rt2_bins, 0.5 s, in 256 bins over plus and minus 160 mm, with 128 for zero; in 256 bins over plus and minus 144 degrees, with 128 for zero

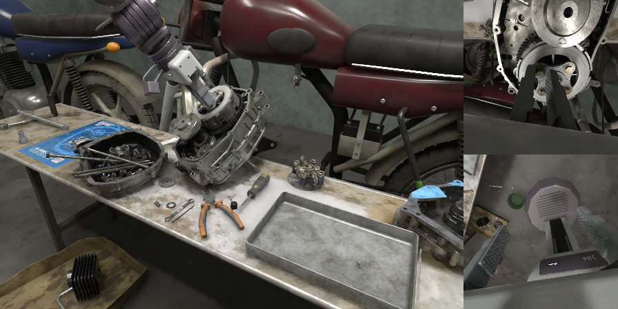R 306 43 493, 0 0 -100, 0 -100 0, 104. L 427 661 187, 59 10 -80, -30 95 -10, 17. Camera 288 14 406, 25 85 -47, 96 -29 0

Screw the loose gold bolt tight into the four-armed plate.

0 128 128 128 128 128 128 0 128 128 128 109 130 155 255
